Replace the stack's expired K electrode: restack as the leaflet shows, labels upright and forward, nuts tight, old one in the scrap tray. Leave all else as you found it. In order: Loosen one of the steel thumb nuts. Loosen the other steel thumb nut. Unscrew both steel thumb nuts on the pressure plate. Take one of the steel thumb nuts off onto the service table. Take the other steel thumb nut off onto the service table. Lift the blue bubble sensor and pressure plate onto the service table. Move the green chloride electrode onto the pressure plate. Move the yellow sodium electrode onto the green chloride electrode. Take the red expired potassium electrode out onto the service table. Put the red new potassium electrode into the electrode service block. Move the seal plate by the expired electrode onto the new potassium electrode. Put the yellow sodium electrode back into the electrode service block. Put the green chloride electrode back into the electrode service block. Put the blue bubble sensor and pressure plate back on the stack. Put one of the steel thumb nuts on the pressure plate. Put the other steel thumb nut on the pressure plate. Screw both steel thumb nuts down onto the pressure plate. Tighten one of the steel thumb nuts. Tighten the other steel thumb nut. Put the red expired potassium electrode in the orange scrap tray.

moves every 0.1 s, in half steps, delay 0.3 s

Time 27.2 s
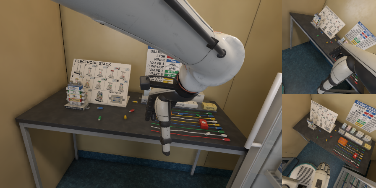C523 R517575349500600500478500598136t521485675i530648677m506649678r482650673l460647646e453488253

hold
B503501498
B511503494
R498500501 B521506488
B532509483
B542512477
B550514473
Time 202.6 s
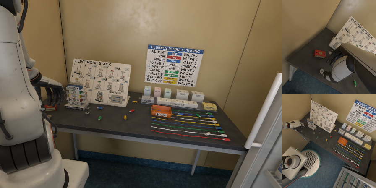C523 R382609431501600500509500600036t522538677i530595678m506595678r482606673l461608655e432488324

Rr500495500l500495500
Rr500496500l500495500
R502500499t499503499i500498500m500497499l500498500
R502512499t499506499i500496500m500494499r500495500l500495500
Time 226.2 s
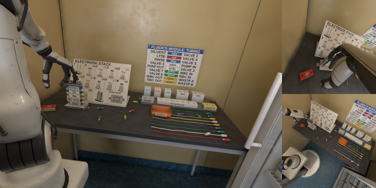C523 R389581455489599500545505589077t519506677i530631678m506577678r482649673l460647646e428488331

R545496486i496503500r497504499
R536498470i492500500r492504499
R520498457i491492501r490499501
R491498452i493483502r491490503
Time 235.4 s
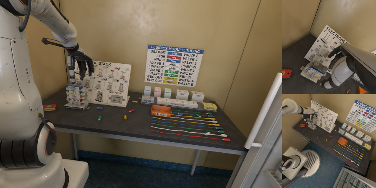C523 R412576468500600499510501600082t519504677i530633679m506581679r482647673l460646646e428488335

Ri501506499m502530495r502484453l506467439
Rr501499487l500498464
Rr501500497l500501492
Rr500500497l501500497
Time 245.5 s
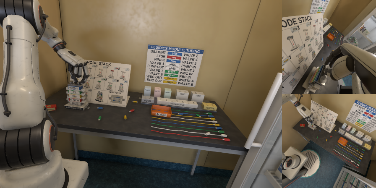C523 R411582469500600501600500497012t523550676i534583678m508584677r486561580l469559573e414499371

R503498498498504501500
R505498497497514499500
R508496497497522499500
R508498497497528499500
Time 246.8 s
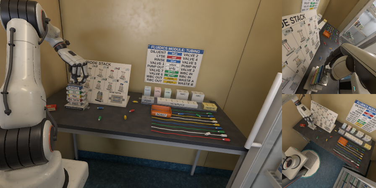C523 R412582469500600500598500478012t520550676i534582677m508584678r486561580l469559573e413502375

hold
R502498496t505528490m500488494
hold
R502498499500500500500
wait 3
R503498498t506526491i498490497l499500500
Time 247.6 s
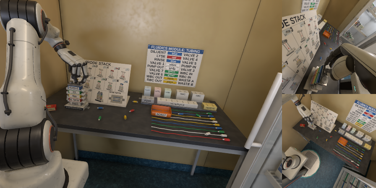C523 R411582469501600501598499478012t520550676i534582677m508585678r486561580l469559573e412502375

R506498494498500501500t503513496i499495498m500494497
R507496493497502502500t500499500i500500499m500500501r501500500
Ri500501500m500501500
Rt500500499i500502500m500502500r499500500l501500500
R502496496t500500499i500503500m500503499r499500500
R502492496t500499499i500504500m500504500
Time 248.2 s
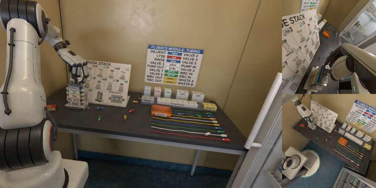C523 R412581469500600500597500477015t520547677i534583677m508585678r487561580l468559572e413502375

R502470496t501493500i500509501m500509501r500498506l501498505
R502450496t501490500i500509500m501508500r500498505l501499505
R501450497500490500500t501493500i500507500r500496506l502496505
R501466497500478500500r500498507l501498506
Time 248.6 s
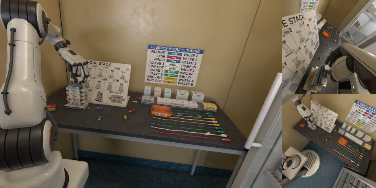C523 R412580469500600499597500477022t520545676i534587677m508589678r486561580l468559573e413502375

R501482497500464500500r500499506l501499506
R502494499500452500500r500501505
R501500497500442500500r500500503l500500502
R501500497500438500500
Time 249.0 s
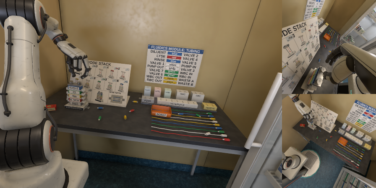C523 R412571469500600499599500488038t521537676i534595678m509596678r486557589l470555581e414500372

R502498496501438502500l500500501
R502498496501440502500
R502500496503440501500
R500500496504440502500
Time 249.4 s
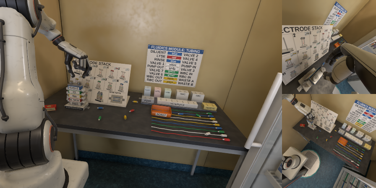C523 R412572469501600498595500531038t521536676i534595678m509596678r486557593l469555584e417494361

R500500496502440503500
R502498496501440502500
R503500498503440501500
R503500498504438502500
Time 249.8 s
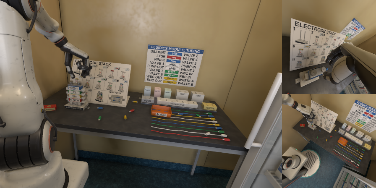C523 R412572469501600498572501570038t521536676i534595678m509596678r486557593l469555585e423490348

R502500496502442503500
R503502498502448503500
R503512498502462503500
R503522498501478502500
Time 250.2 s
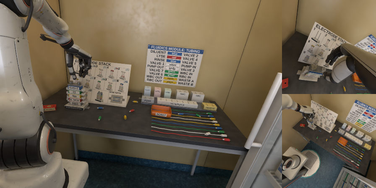C523 R412573468501600498533502594038t521536676i534595678m509596678r486557593l469555585e427488338

R503518498
R503506498503498501500
hold
R502498499
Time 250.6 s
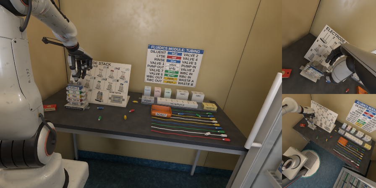C523 R412576468501600498509502600038t521536676i534595678m509596678r486557593l469555585e428488336

Rt500502500i500499500m500498500
R500510500499500503500t500504500i500496500m500496500
R499520498m500496500
R501524497t500503500i500496500m500496500
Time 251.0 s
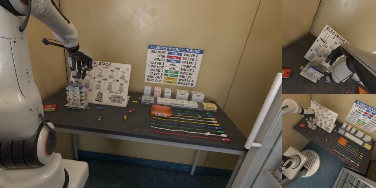C523 R412576468501600499509501600038t521536676i534595678m509596678r486557593l469555585e428488336

R501518497t500503500i500496500m500496500
R501510497i500496500m500496500
Rt500503500i500496500m500496500
Rt500503500i500496500m500496500
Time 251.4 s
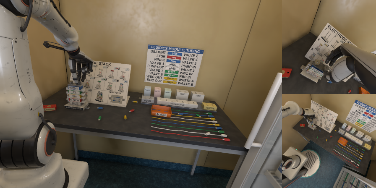C523 R412580468500600499509501600029t521541676i534591678m509591678r486557593l469555585e428488337

R502500499t500503500i500496500m500496500
Rt500503500i500496500m500501500
Rt500503500i500496500m500501500
Rt500499500i499500500m500499500
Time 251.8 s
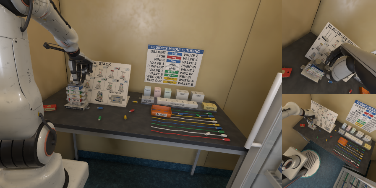C523 R412581468500600499509501600020t521544676i534585678m509586678r486557593l469555585e428488337

Rt501508498i498496498m500494498r500501498l501500498
Rt501515495i498493497m499491496r500500496l501501496
Rt502517495i499491497m499491496r500500496
Rr500500496l501501496
R502498499500502500500r500500496l501501497
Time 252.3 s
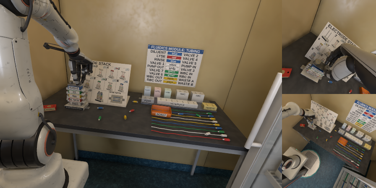C523 R412582468500600499509501600017t521546676i533583678m509585678r486557593l470555584e428488337

R500498500502510499500t501516495r500501496l501501497
R500498500502518499500t501517495i498491497m500492497r500501496l500501497
R501498497500530500500r500501496l500501497
R499498498498540501500t503520494i498491497m500491497r499501496l500501497
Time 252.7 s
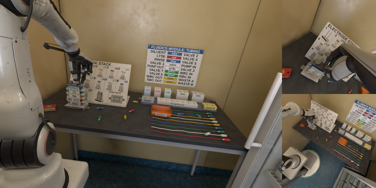C523 R412582468500600499510501600014t522548676i534582677m508583677r486557587l470557579e428488337

R500498500500548500500t504522492i497489496m500489495r499501497l500501497
R502500499500554500500t505523492i497489496r499501497
R502500499499558498500t506523492m499488495r500502498l500501498
R502500499499560498500t507523492
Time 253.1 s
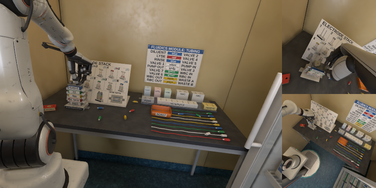C523 R412582468499600499530501595013t519549675i534582677m509584677r486558582l470558575e427488338

R502500499499560498500
R502500499497560499500
R503500498497558499500
R503500498497558499500
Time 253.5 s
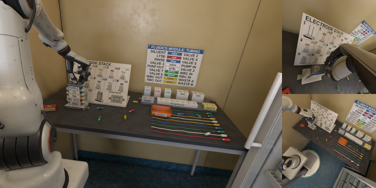C523 R412582469499600500567501574012t518549675i534581677m508584677r486560580l469560572e424489345

R503500498497560499500
R503500498497562499500t508523492r499501500
R503500498497560499500
R503500498497558499500
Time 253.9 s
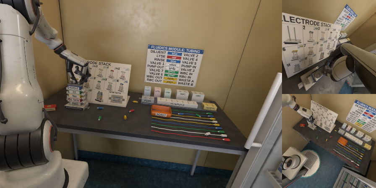C523 R412581469499600501592501539012t518549675i534581677m508584677r486560579l469560572e419492356

R505500497497552499500
R504500495498546501500
R502500496498526501500t510523492
hold
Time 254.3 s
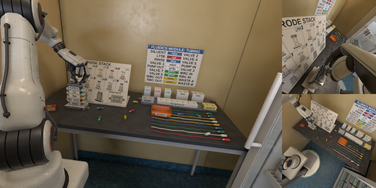C523 R412581469500600500600500495012t518549675i534581677m508584677r485561580l469560572e414499370

R502500496498502501500
hold
Rt508518495i498492497m500491496
Rt503506499i499497499m500497499
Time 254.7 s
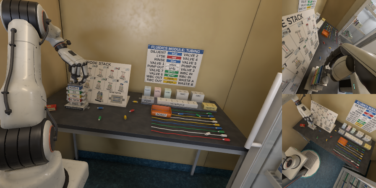C523 R412581469500600500597500474012t518549675i534581677m508584677r485561580l469560572e413502376

Rt500499500i500501500m500501500
Rt500499500i500502500m500501500
Rt501499500i500502500m500502500
R502498496t501498500i500502500m500502500
R502492496t502495500i500507500m500506500r500499502l500499502
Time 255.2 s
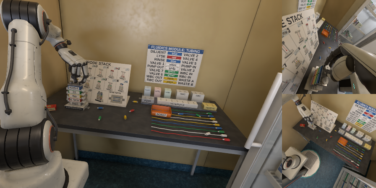C523 R412581469500600500596500473015t517547676i534582677m508585678r485561580l469560572e413503376

R502470496t503489500i500513500m500509500r500498506
R502448496500498500500t502493500r500498505l501497507
R502448499500490500500t502496501i500505501r500498509l502496506
R502464499500478500500l501498507
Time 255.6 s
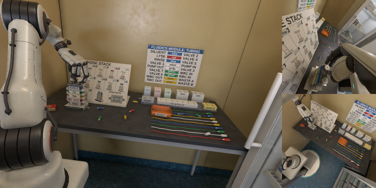C523 R412580469500600499596500473025t519543676i534588677m508590678r486560581l469559573e413503376

R502484499500462500500m501501500r500499506l501499505
R501494497500448500500r500500503
R501498497500442500500r500500502l500500502
R502500496503438501500
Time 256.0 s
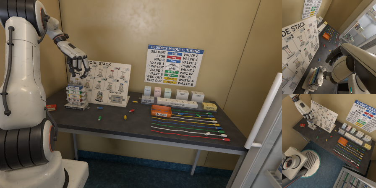C523 R412572469499600499599500485038t521537677i534596678m508595678r486557591l470555581e413501373

R502500496503438501500r500500501
R502500496503440501500
R501500497503438501500
R501500497504438502500
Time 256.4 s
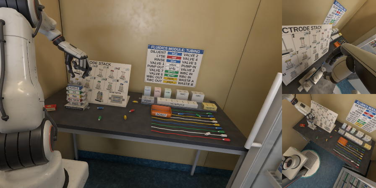C523 R412572469500600498596501529038t521537677i534596678m509596678r486557593l469555584e417494361

R501498497504438502500
R502498496503440501500
R502500496503440501500
R502500496504440502500
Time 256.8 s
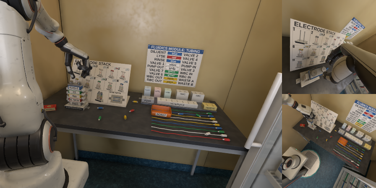C523 R412573469500600498573501569038t521537677i534596678m509596678r486557594l469555584e423490348

R503500498502442503500
R503502498502446503500
R504512500504462502500
R503520498504478502500
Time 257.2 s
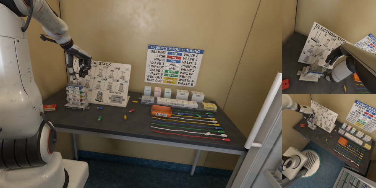C523 R412573468501600498535501594038t521537677i534596678m509596678r486557594l469555584e427488338

R502516499501490502500
R502506499
R502500499
hold
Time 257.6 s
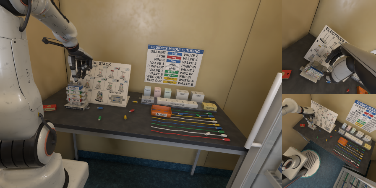C523 R412576468500600499510501600038t521537677i534596678m509596678r486557594l469555584e428488336

R501500497t500504500i500496500m500497500
R501508497t500506500i500494500m500495500
R501518497i500494500m500495500
R502522499t500505500i500494500m500495500
R502518499t500504500i500494500m500495500
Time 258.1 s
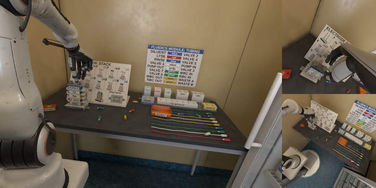C523 R412577468500600499510501600034t521539677i534594678m509594678r486557594l469555584e428488336

R502510499t500505500i500494500m500495500
R502504499t500505500i500494500m500495500
Rt500500499i499493500m500495500
Rt500500499i499498499m500498500
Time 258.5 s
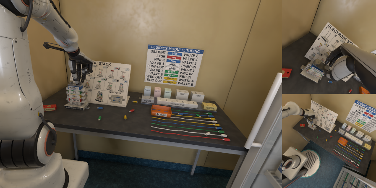C523 R412581468500600499510501600020t521545677i534586678m509588678r486557594l469555584e428488337

Rt501512497i498494498m499496498r500500498l501500499
Rt502523494i498490496m499492496r500500496l501501496
Rt502526492i498488495m499490495r500500496
Rt503527491i497486495m500489495r500500496l501501496
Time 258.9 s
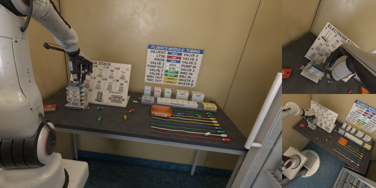C523 R412582469500600499510501600016t521545676i534582679m509584678r486557594l469555584e428488337

R502498499500508500500t503527491i497486495r500500496l501501497
R502498499500518500500t503527490r500501496l501501497
R500500500500530500500r500501496l500501497
R500500500500540500500
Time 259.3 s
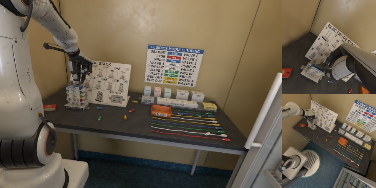C523 R412582468500600499510501599013t521549676i534582678m509583677r486557588l470556579e428488337

R502500499500548500500m499488494r500501496l500501497
R502500499499556498500
R502500499499558498500t509526491m498486494r500501497l500501497
R504500500499560498500t511526491r499502498l500501498
